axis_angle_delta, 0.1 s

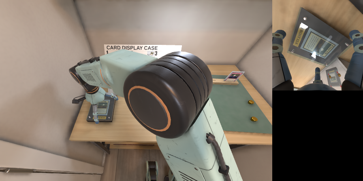R 345 435 42, 1 0 -100, 100 7 1, 142, tips 0 -94 140, 81 47 140, -80 46 140. Base. Camera 55 216 571, 62 5 -79, 8 -100 0

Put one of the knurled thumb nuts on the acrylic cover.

position: 0.0 0.0 1.7; thumb: 0.0 -0.1 -0.1; index: 0.0 0.0 0.0; middle: -0.3 0.2 -0.2
